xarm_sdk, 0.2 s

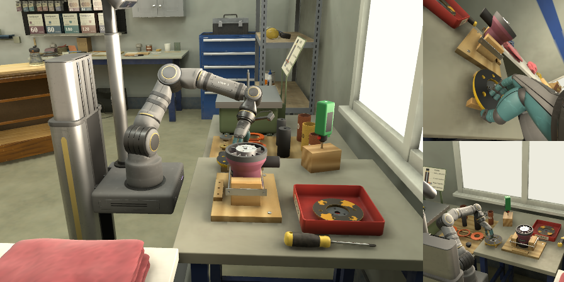R 406 -3 34, -5 -10 -99, -43 -89 11, 30, tips 13 18 104, 18 61 105, 3 60 104. Base. Camera 397 -1211 521, -7 94 -34, 100 7 -2
arm.set_servo_cartesian([406.4, -3.5, 34.0, 173.6, -0.1, -25.9])
arm.set_gripper_position(316)
arm.move_thumb(13.0, 17.8, 104.0)
arm.move_index(17.6, 60.5, 104.7)
arm.move_middle(3.4, 60.2, 104.4)
base.move(0.0, 0.0, 0.0)

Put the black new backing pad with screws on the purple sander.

arm.set_servo_cartesian([406.8, -3.4, 37.8, 174.1, 0.0, -25.9])
arm.set_gripper_position(143)
arm.move_thumb(14.0, 36.8, 98.9)
arm.move_index(17.5, 47.5, 101.7)
arm.move_middle(3.4, 54.7, 103.2)
